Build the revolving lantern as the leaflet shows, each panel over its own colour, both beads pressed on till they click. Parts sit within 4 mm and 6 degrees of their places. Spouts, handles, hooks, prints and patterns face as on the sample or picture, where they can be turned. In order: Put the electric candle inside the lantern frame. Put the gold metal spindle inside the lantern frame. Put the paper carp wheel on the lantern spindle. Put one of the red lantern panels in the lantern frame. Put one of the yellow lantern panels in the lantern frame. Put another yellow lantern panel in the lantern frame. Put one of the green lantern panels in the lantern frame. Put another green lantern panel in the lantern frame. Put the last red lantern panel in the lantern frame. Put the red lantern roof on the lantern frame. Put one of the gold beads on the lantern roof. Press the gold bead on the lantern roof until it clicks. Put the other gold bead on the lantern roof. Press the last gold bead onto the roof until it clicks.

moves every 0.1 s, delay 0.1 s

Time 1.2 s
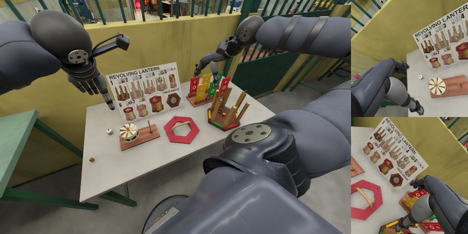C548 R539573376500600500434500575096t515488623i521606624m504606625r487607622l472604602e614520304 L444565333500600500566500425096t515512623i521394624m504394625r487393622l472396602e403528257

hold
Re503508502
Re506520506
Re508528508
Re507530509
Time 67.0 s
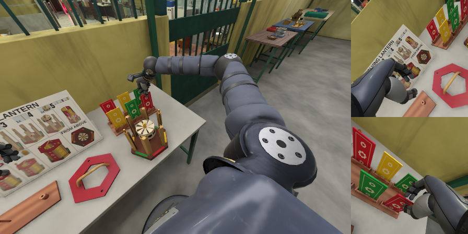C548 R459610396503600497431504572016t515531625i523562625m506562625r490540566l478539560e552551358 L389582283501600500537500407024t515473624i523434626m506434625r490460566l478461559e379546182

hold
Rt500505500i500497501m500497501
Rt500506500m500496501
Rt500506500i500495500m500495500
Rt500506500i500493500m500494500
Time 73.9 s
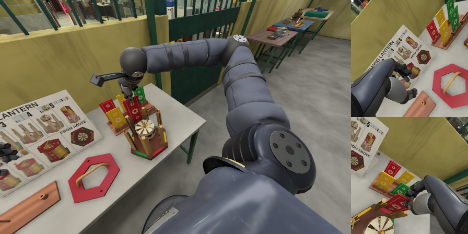C548 R456586353496600502437496578000t515540625i524554626m507555626r490543556l478542551e550538357 L389581283500600500537500407024t515473624i523434626m506434625r490460566l478461559e378546182

R499541500e497518502
R500532500
R501523500
R501515500
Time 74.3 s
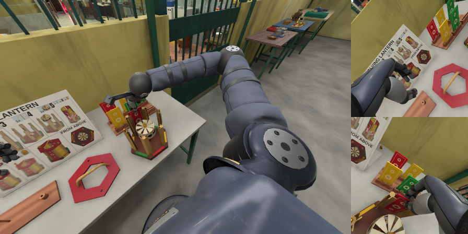C548 R456602353495600501437496578000t515540625i524554626m507555626r490543556l478542551e551545358 L389582283501600500537500407024t515473624i523434626m506434625r490460566l478461559e379546182

R500510500
hold
R500501500
hold
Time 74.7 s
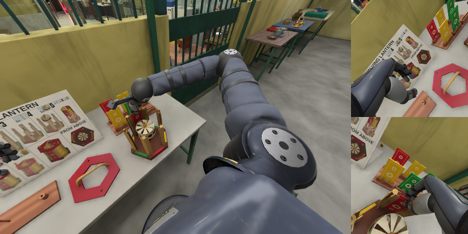C548 R456606353495600501437496578000t515540625i524554626m507555626r490543556l478542551e551548358 L389582283501600500537500407024t515473624i523434626m506434625r490460566l478461559e379546182

Rt503512496i499494498m499495498
Rt502509497i499495498m499496498
Rt501503499i500498499m500499499
Rt500499500i500501500m501501500
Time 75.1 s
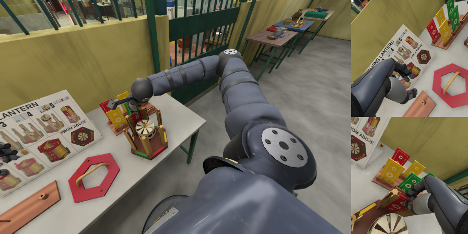C548 R456606353495600501437496578000t515539625i524554626m506555626r490543556l478542551e551548358 L389582283501600500537500407024t515473624i523434626m506434625r490460566l478461559e379546182

Rt500498500i499502500m501502500
Rt500497500i500503500m500503500
Rt500496500i499504500m500504500
Rt500494500i500507500m500506500r500498504l500499504
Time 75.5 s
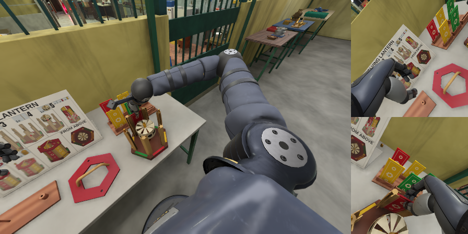C548 R456606353495600501437496578005t515537625i524556626m507557626r490543556l478542551e551548358 L389582283501600500537500407024t515473624i523434626m506434625r490460566l478461559e379546182

Rt500496500i500505500m500504500r500499504l500499503
Ri500503499r500498507l501498506
Rm499500500r500500504l500499503
R500499500r500500504
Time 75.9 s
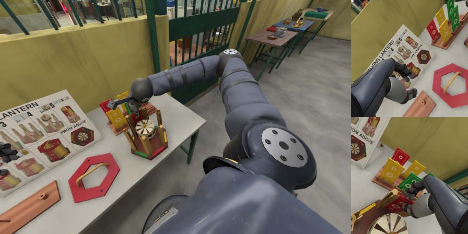C548 R456606353495600501437496578015t515532625i523562626m507562626r490541561l479540555e551548358 L389582283501600500537500407024t515473624i523434626m506434625r490460566l478461559e379546182

R500492500r500500502l500500502
R499483500t500499500m500501500r500500502
R493477501500499499500
R485474503r500499501l500500502
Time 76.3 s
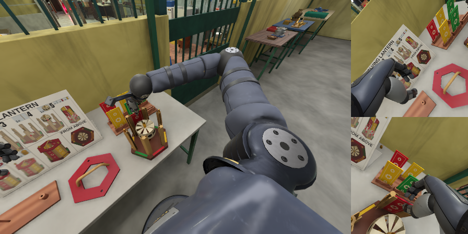C548 R455601353495600501437496578015t515532625i523562625m506562626r490541564l478540558e551547358 L389582283501600500537500407024t515473624i523434626m506434625r490460566l478461559e379546182

R470478507499498498500r500499501e471485499
R457484511498497498500
R451495512498497497500r500500501l501500501
R452506511499497497500
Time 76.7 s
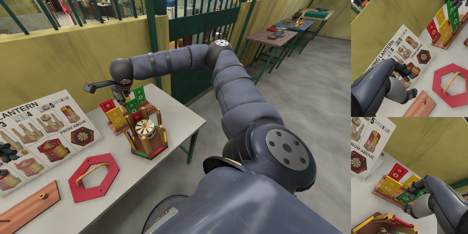C548 R441592357498600499435500576016t515531625i523562625m506563626r490540566l478540559e540541358 L389581283500600500537500407024t515473624i523434626m506434625r490460566l478461559e379546182

R459513509499497498500
R468515508499497499500
R479513506
R487509504500499500500e488503497
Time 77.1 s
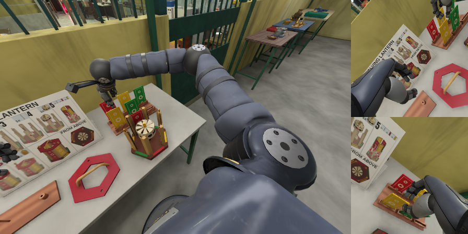C548 R425598361502600497431504573016t515531625i523562625m506563626r490540566l479539560e523544355 L389581283501600500537500407024t515473624i523434626m506434625r490460566l478461559e379546182

Re494498498
R499501500 Le501496499
hold
hold
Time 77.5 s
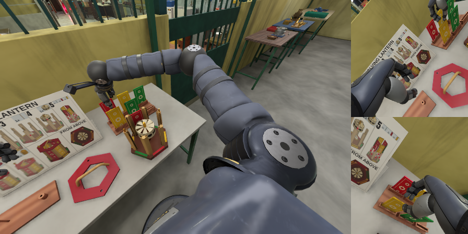C548 R423599361503600497431504572016t515531625i523562625m506563626r490540566l479539560e519544355 L389581283501600500537500407024t515473624i523434626m506434625r490460566l478461559e379545182

hold
hold
R500506500
R500513501
R500518501
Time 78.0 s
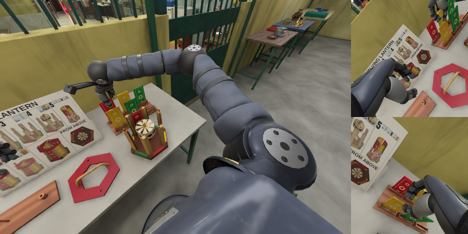C548 R423600361502600497431504572016t515531625i523562625m506563626r490540566l479539560e519544355 L389581283501600500537500407024t515473624i523434626m506434625r490460566l478461559e379544182

R500520501
R500517500
R500511500
hold
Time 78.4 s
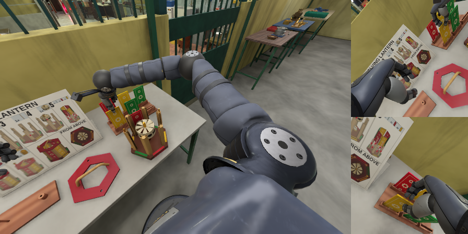C548 R423607361502600497431504572016t515531625i523562625m506563626r490540566l479539560e519548355 L389581283501600500537500407024t515473624i523434626m506434625r490460566l478461559e379544182

hold
R500500500
Rt500507499i500496500m500494499
hold
Ri500495500m500495500
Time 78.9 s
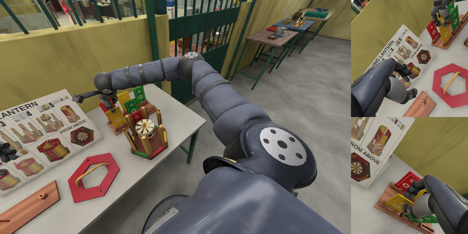C548 R423609362502600497431504572014t515532625i523561625m506562625r490540566l479539560e519549355 L389581283501600500537500407024t515473624i523434626m506434625r490460566l478461559e379544182

Rt500504500i500495500m500496500
Ri500495500m500496500
Rt500503500i500495500m500495500
Rt500501500i500499500m500499500
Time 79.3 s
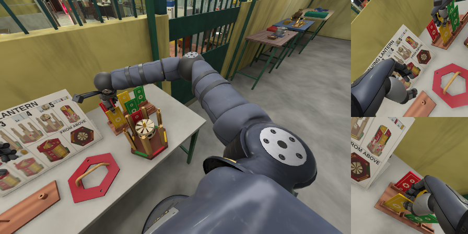C548 R423609362502600497431504572002t515538624i523556626m506556625r490540566l479539560e519549355 L389581283501600500537500407024t515473624i523434626m506434625r490460566l478461559e379544182

Rt500505498i500498499m500499499r500500499l500500499
Rt501510496i499497498m500498498r500500497l500500497
Ri499496498m500497498
Rt501509497i499495498m499495498r500500497
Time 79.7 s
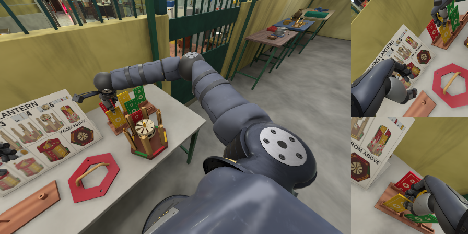C548 R423609362502600497431504572001t515539624i524555625m506555625r490540565l479540559e519549355 L389581283501600500537500407024t515473624i523434626m506434625r490460566l478461559e379544182

Rr500500497l501500498
Rl501501498
Rm500496498r500500497l501501498
Rr500500497l500500498
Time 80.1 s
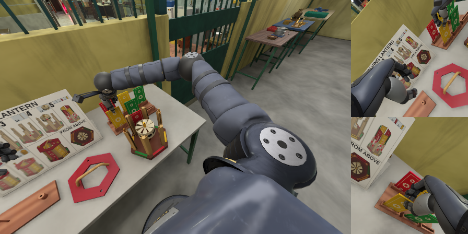C548 R423609362502600497431504572000t515539624i524554625m506554625r490540561l479540556e519549355 L389581283501600500537500407024t515473624i523434626m506434625r490460566l478461559e379544182

R501496500
R501489500r500501497l500500498
R500478499500499500500
R500468498500497500500e503484500
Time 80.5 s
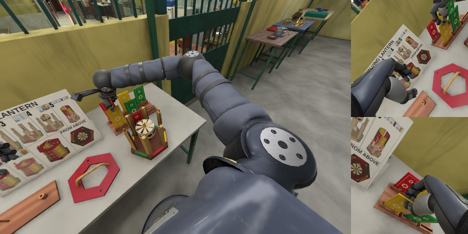C548 R423606362502600497431504572000t515539624i524554625m506554625r491541558l479540553e519548355 L389581283501600500537500407024t515473624i523434626m506434625r490460566l478461559e379544182

R501459494500491501500r499501499l500501498e508480500 Le499500500
R502455489499482502500e515482502
R504453485498477503500e517485502
R506451483498475503500r500501499l500501499
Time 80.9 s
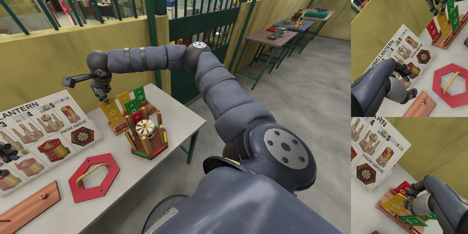C548 R423589358501600497419503558000t515539624i524554625m506554625r490542557l478541551e523542355 L389582283501600500537500407024t515473624i523434626m506434625r490460566l478461559e379545182

R508453481498475503500
R509455481498476503500
R513463482498478503500
R516474484498480502500
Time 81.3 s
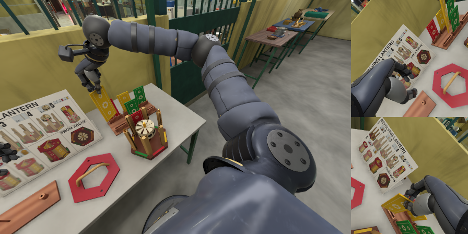C548 R427569350498600494403499525000t515539624i524554625m506554625r490543556l478542551e529537356 L389581283501600500537500407024t515473624i523434626m506434625r490460566l478461559e379545182

R524486486497482501500
R532494486497482501500e527507504
R536499486498482501500e531507503
R534500486498484501500
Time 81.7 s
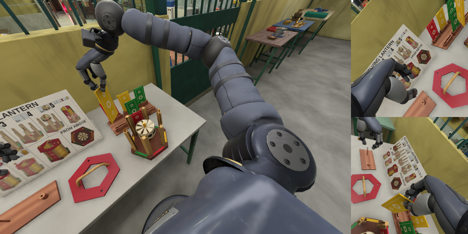C548 R438563343498600490400497498000t515539624i524554625m506554625r490543556l478542551e538538357 L389582283501600500537500407024t515473624i523434626m506434625r490460566l478461559e379545182

R526500489498488501500
R517501493498492500500
R509501496499496499500
hold
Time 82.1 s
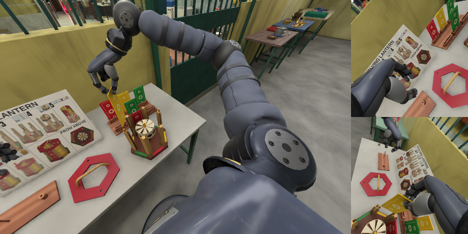C548 R448563339498599488402496482000t515539624i524554625m506554625r490543556l478542551e547541358 L389581283501600500537500407024t515473624i523434626m506434625r490460566l478461559e379545182

hold
hold
R500501500
hold
R500501500
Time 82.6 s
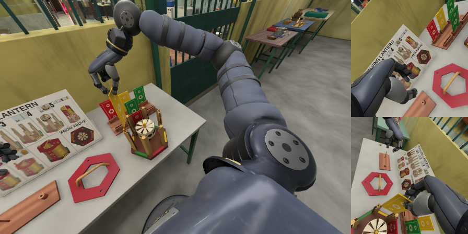C548 R448563339499599488402496482000t515539624i524554625m506554625r490543556l478542551e547541358 L389581283501600500537500407024t515473624i523434626m506434625r490460566l478461559e379545182

R500501500
hold
hold
hold
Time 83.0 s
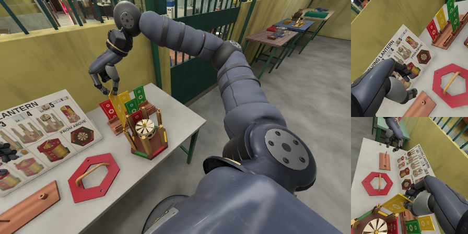C548 R448564339499599488402496482000t515539624i524554625m506554625r490543556l478542551e547542358 L389581283501600500537500407024t515473624i523434626m506434625r490460566l478461559e379545182

R500501499
R500502499
R499502500
R499502500
R500504500
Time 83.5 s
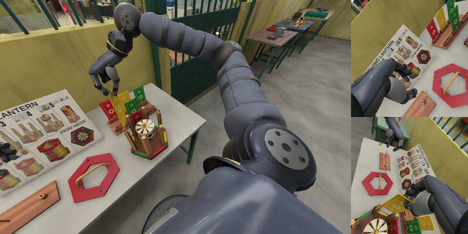C548 R448564339499599488402497482000t515539624i524554625m506554625r490543556l478542551e547542358 L389581283501600500537500407024t515473624i523434626m506434625r490460566l478461559e379545182

R500506500
R500507501
R500507502
R500507502
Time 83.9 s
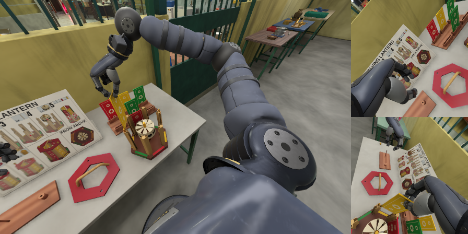C548 R448567339499599488402496482000t515539624i524554625m506554625r490543556l478542551e547543358 L389581283501600500537500407024t515473624i523434626m506434625r490460566l478461559e379545182

R500506501
R500504500
hold
hold
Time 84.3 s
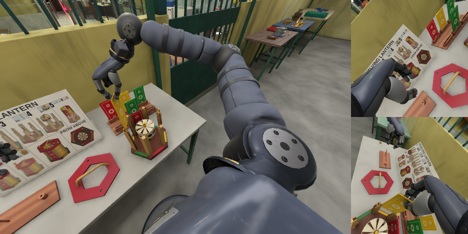C548 R448569339499599488402497482000t515539624i524554625m506554625r490543556l478542551e548544358 L389581283501600500537500407024t515473624i523434626m506434625r490460566l478461559e379545182

hold
R501506497502500501500
R502514494504500502500
R503525490508500502500
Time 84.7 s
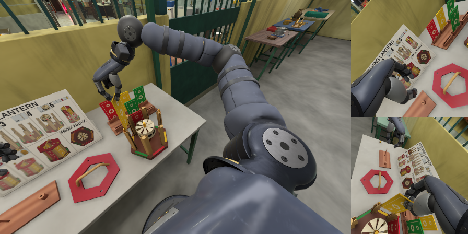C548 R448571339498599490402496482000t515539624i524554625m506554625r490543556l478542551e548545358 L389581283501600500537500407024t515473624i523434626m506434625r490460566l478461559e379545182

R503534488510500503500
R502542491507500502500e507511500
R501546496e506514500 Le500499501
R501545499e503516500
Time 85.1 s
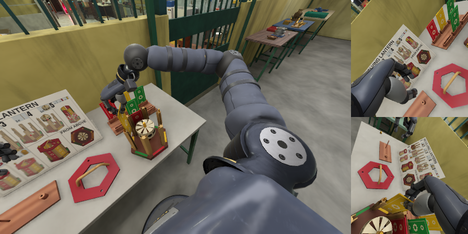C548 R449587335495600500402495481000t515539624i524554625m506554625r490543556l478542551e551549358 L389581283501600500537500407024t515473624i523434626m506434625r490460566l478461559e379545182

R500542500
R500532500
R500523500
R500516500
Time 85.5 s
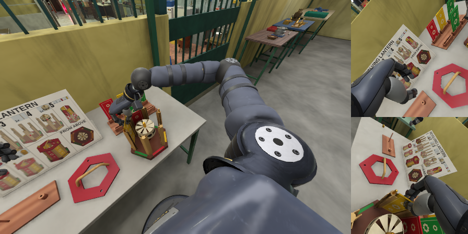C548 R449602335495600500402495481000t515539624i524554625m506554625r490543556l478542551e553555358 L389581283501600500537500407024t515473624i523434626m506434625r490460566l478461559e379545182

R500510500
R500504500
hold
hold
Rt501507498i499497499m500497499
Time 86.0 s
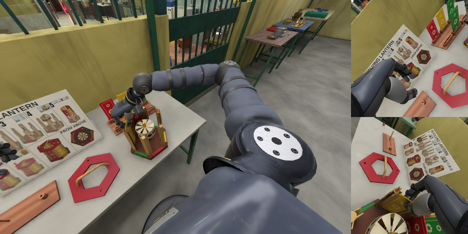C548 R449606335495600500402495481000t515539624i524554625m506554625r490543556l478542551e553557358 L389581283501600500537500407024t515473624i523434626m506434625r490460566l478461559e379545182

Rt500502500i500499500m500499500
Rt500499500i500501500m500501500
Rt500498500i500502500m500502500
Rt500497500i500504500m500504500
R500501500t500496500i500505500m500505500
Rr500499501l500499501
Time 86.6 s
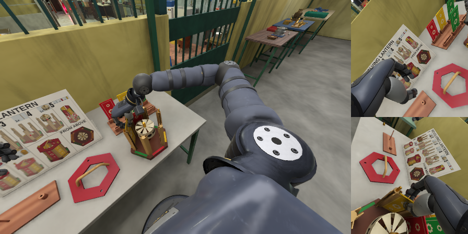C548 R449606335495600500402495481006t515537624i524557625m506557625r490543556l478542551e553557358 L389581283501600500537500407024t515473624i523434626m506434625r490460566l478461559e379545182

Rt500497500i500503500m500503500r500497503
Rr500498506l501498505
Rl501499504
R500499500t500499500l501499506
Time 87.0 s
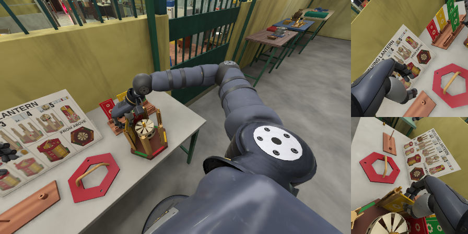C548 R449606335495600500402495481013t515533624i524561625m506561625r490540560l478540554e553558358 L389581283501600500537500407024t515473624i523434626m506434625r490460566l478461559e379545182

R500492500r500500502l500499504
R500484501500501500500r500500502l500499504
R498477505500503500500r500500502l500500502
R494473511500505500500t500499500i500501500m500501500r500500502
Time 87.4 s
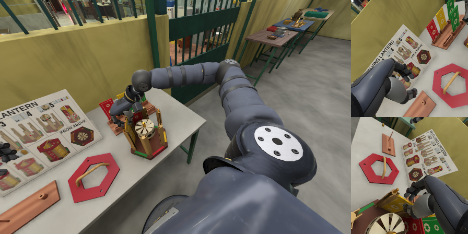C548 R449602335495600500402495482013t515533624i524561625m506561625r490540563l478539559e553556358 L389581283501600500537500407024t515473624i523434626m506434625r490460566l478461559e379545182

R487477523500511499500r500500502e490486500
R481483536500517498500t500499500e483486501
R478491543500519498500i500501500
R478497545500520498500
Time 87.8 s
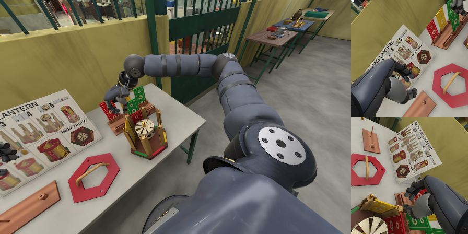C548 R443593347497600501400497501015t515532624i524562625m506562625r490540566l478539559e548551359 L389581283501600500537500407024t515473624i523434626m506434625r490460566l478461559e379544182

R479498547500521499500
R480499547500522499500
R481500548500522499500e474495499
R481501548500522498500e472494497 Le500498499
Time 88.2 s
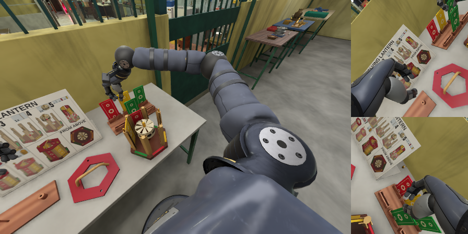C548 R434592367500600500405500532016t515532624i524562625m506562625r490540566l478539559e539550358 L389581283500600500537500407024t515473624i523434626m506434625r490460566l478461559e379545182

R483504547500523498500e471496495
R485508545500523499500e468501495
R488509539500520499500
R493514530500516499500
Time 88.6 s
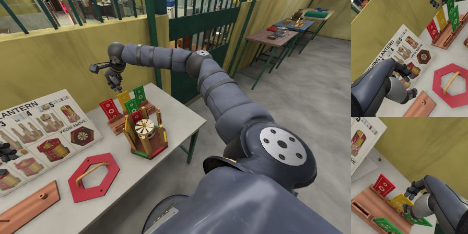C548 R427595387502600498421503561016t515532624i524562625m506562625r490540566l478539559e526549357 L389582283501600500537500407024t515473624i523434626m506434625r490460566l478461559e379546182

R497514519500511500500
R498510511500507500500
R499505505
hold
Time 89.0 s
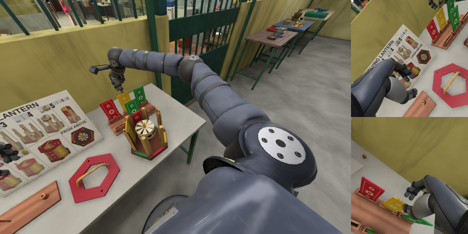C548 R425600395503600497431504572016t515532624i524562625m506562625r490540566l478539559e519551355 L389582283501600500537500407024t515473624i523434626m506434625r490460566l478461559e379545182

hold
hold
R500506500
R500513500
